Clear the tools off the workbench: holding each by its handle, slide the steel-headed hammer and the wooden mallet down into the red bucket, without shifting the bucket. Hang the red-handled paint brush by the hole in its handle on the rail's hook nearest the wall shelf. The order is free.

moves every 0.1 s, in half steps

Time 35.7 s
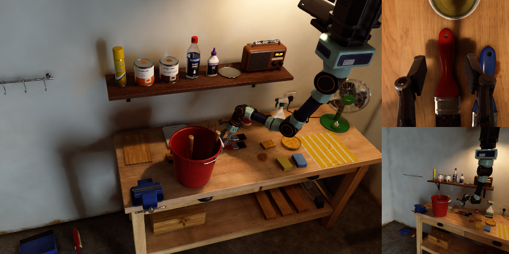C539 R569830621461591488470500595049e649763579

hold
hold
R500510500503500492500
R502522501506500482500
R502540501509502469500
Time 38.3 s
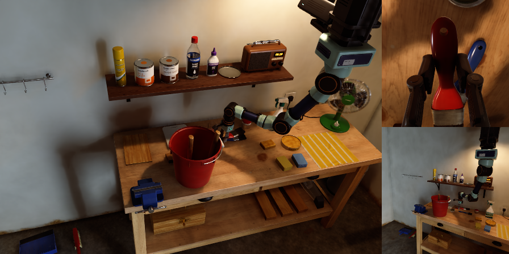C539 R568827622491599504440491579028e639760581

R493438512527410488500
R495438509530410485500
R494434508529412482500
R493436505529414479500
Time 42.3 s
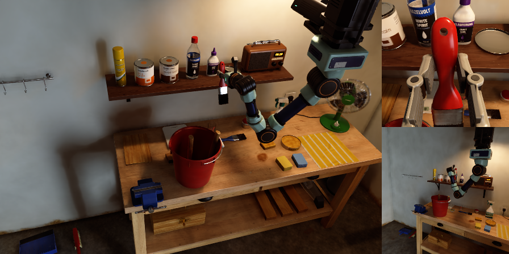C539 R550700602468528591594500533028e605751552

B488539492
B486543491
B485548491
B484552490
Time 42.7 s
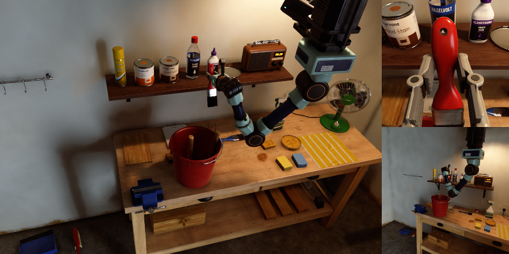C539 R534700595470528591595500531028e588751544

B484554490
B483557489
B482559489
B481563488
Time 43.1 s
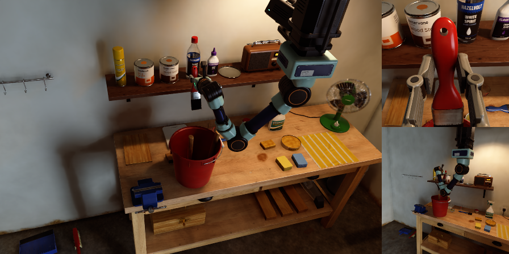C539 R513700587473528592596500528028e565751534

B480566487
B480566487
B479568487
B479569487
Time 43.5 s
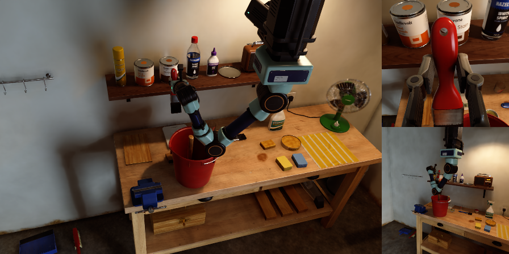C539 R488700579477528593597500524028e538751524

B478572486
B478573486
B479572486
B479572486
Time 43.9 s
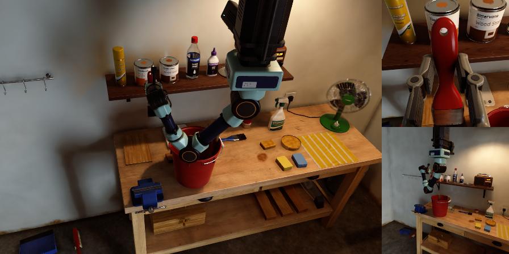C539 R461700570481528594598500520028e508751513

B478573486
B478571486
B478571486
B479570487
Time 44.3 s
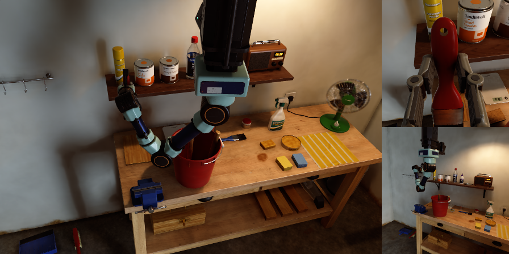C539 R432700563485528595599500516028e478751504

B480567488
B481565488
B481563487
B481560488
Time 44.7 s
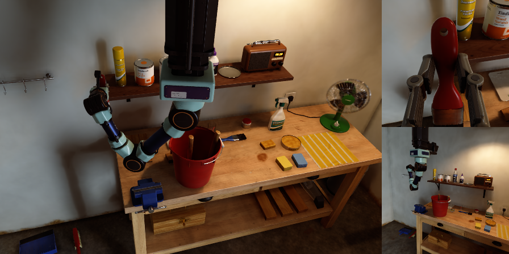C539 R407700558488528595599500512028e450751497

B482559488
B483556489
B484552490
B485549491
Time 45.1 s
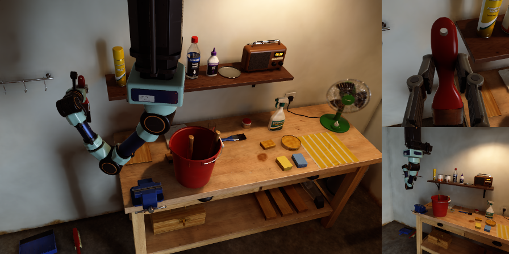C539 R384700554491528596600500509028e426751492

B487544492
B487541492
B488537493
B490532494
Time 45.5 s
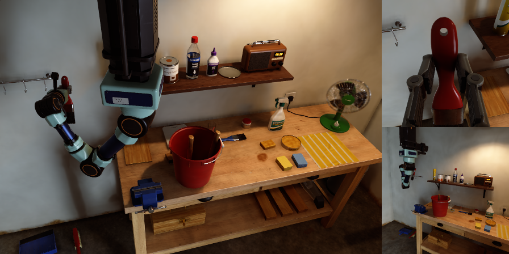C539 R368700551494528596600500506028e408751488

B492528495
B493523495
B494518496
B496514497
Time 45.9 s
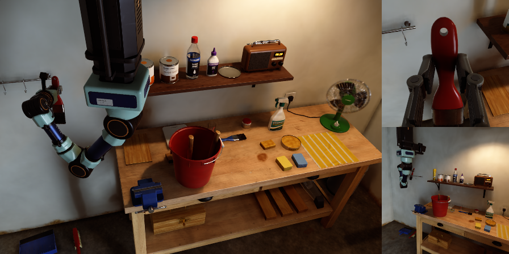C539 R359700550495528596600500505028e397751487

B497509499
hold
hold
hold
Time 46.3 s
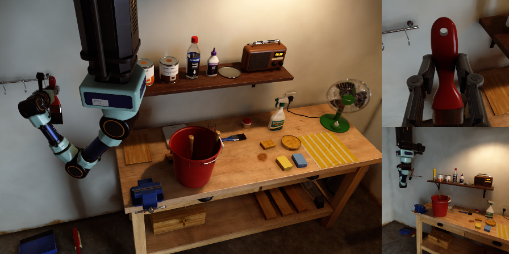C539 R357700550495528596600500505028e395751486

hold
R489504507498498499500
R478508518495496496500
R459516536491494493500
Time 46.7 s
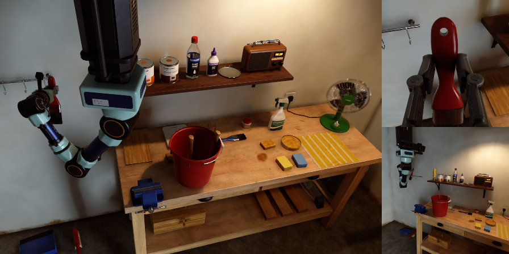C539 R354700552495529596600499506028e394750487

R442526551486492492500
R436532562483490489500
R437538567480488490500
R439544574476488491500
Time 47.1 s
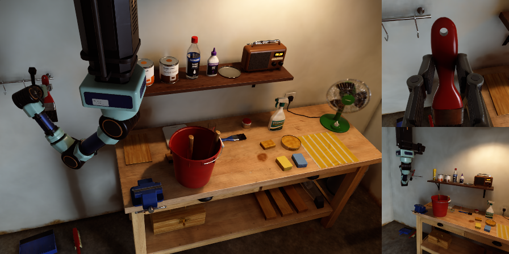C539 R341707564492541591599492512028e390744495

R445548576473488492500
R454552578471488492500
R464554578468488495500
R474558581464490497500
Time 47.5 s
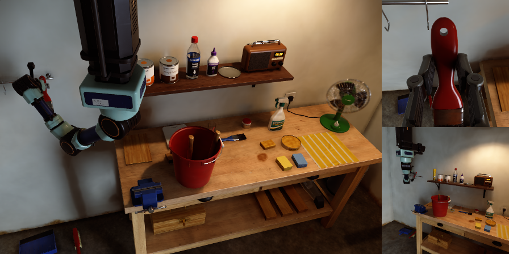C539 R331718581489559580597490521028e386736508

R481560582460492499500
R495558575460494502500
R504552566462496503500
R507538549469498504500
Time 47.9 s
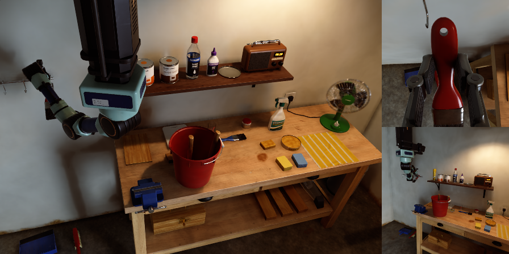C539 R329731597487579560596496526028e387726522

R507522531482498504500
R505510514490500503500
R502504504
R500500500500500500500
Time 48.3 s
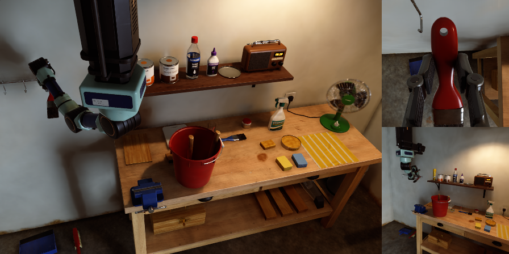C539 R330734601485584552596500527028e388723527

hold
hold
R493500499494500498500
R484500500488500496500
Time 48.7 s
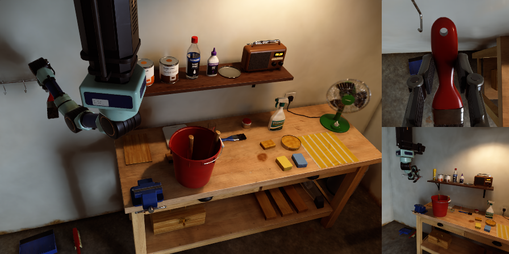C539 R329734601486585551596500527028e388722527

R472498501479500494500
R463500502472500493500
R463502502471498492500
R469506501472498493500
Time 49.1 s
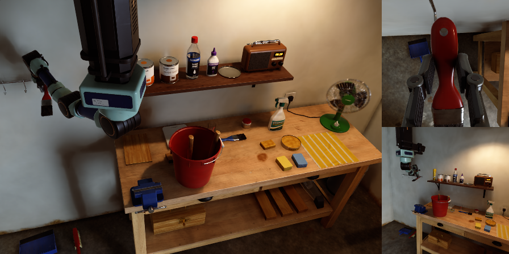C539 R322735602491593535596499527028e382703532

R481512498482500496500
R494518498490500500500
R500524497
R499520502
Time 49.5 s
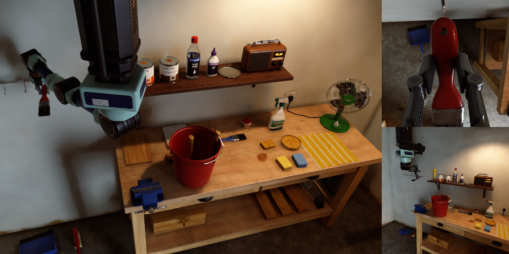C539 R320739602493596526596500527028e380690535

R499520502
R499520504504500501500
R499520504513500503500
R499524502521500506500
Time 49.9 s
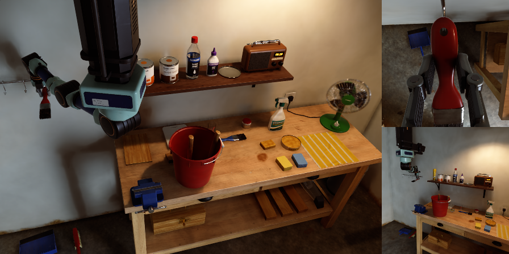C539 R320743602492595530596500527028e381697533

R500524503531500509500
R499524504540500511500
R498524506543500510500
R498522506544500512500
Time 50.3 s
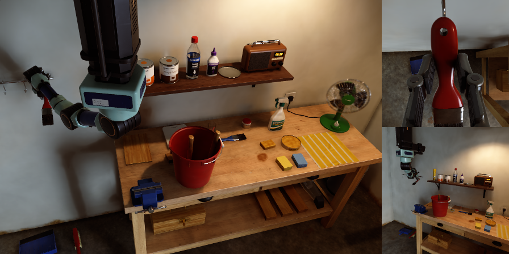C539 R320748603485583554596500527028e385720525

R497518508543500513500
R498518509544500512500
R497518513544500512500
R496516512544500512500
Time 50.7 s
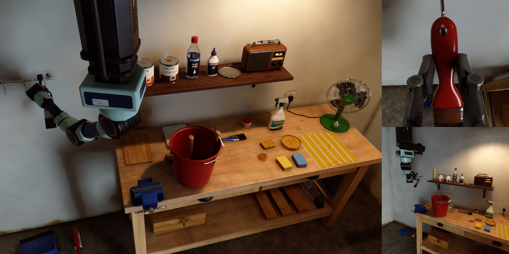C539 R319752605479561576596500527028e391735516

R495514513544500512500
R496512515543500513500
R495512516543500513500
R494512518544500512500
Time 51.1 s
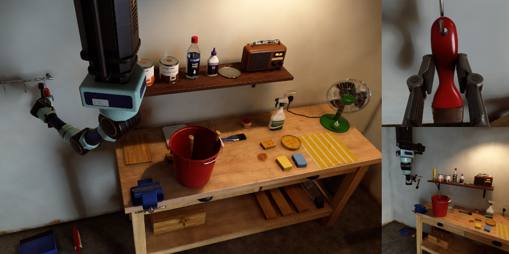C539 R318755609475532591596500526028e395742511

R492510519543498510500
R494510518538498510500
R495508513529498508500
R494504508521498506500
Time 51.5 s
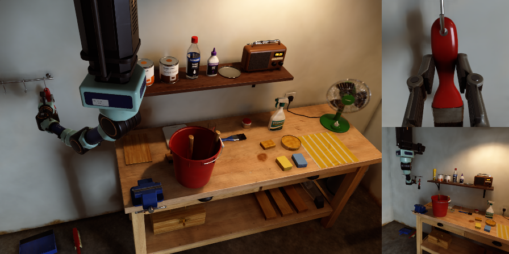C539 R317757612473505596596499527028e394740512

R496502505
hold
hold
hold
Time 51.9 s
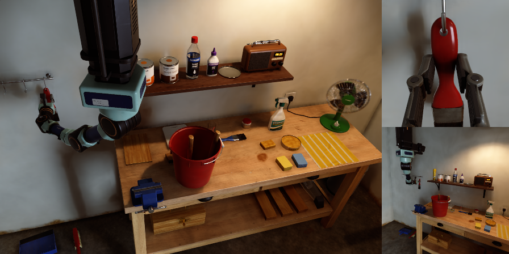C539 R317757613473500596596499527028e393739513

R500500500502500501526
hold
R500500500500500500500
hold
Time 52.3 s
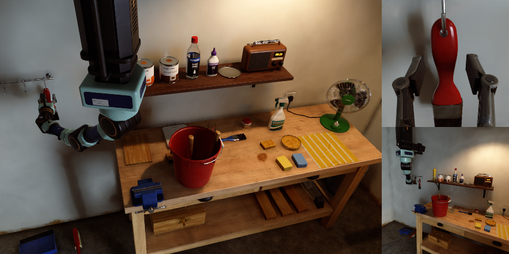C539 R317757613473500596596500527054e393739513

hold
hold
R501500498
R506498482
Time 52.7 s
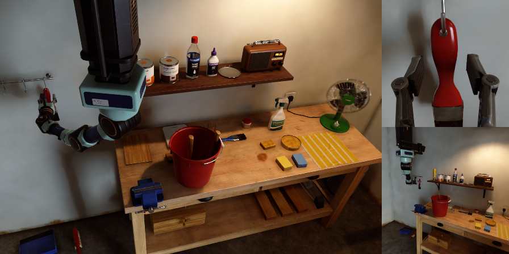C539 R317757613473500596596500527054e393739513

R512496459
R519494431
R525490413
R522492420
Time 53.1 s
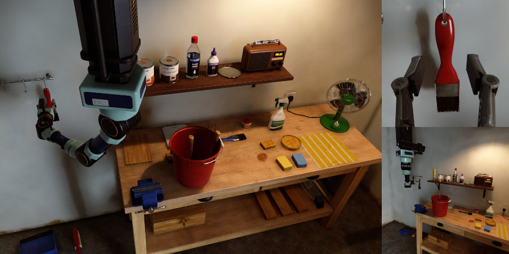C539 R321756597472501596596500528054e401750503

R516494441
R509494469
hold
hold
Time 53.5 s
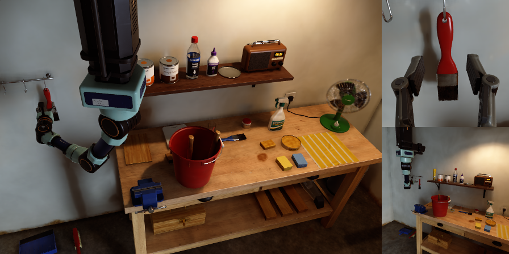C539 R323755591473500596596500527054e405754498

hold
hold
R500500500
hold
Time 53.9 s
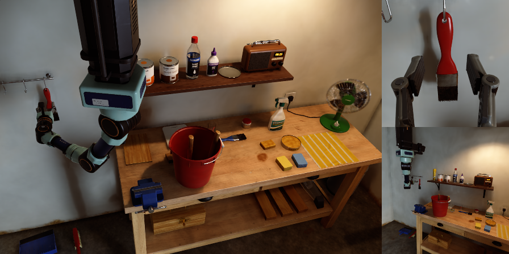C539 R323755591473500596596500527054e405754498

hold
hold
hold
hold
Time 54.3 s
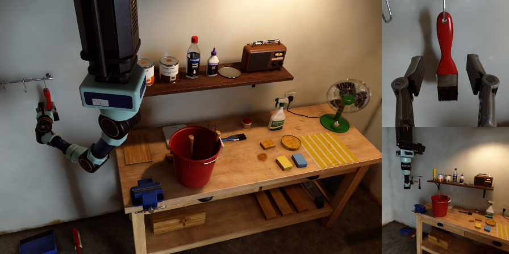C539 R323755591473500596596500527054e405754498

done
